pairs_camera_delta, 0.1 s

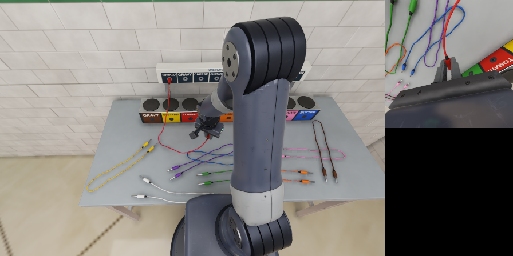R 75 36 790, 8 45 89, -87 -40 29, 12. Base. Head 0 55. Camera 1571, 0 -57 -82

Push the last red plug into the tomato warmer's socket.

position x=-54 y=-5 z=+36 rotation rx=+0.0 ry=-11.0 rz=-14.9 grip=-12 | base forward=+0 left=+0 turn_left=+0.0
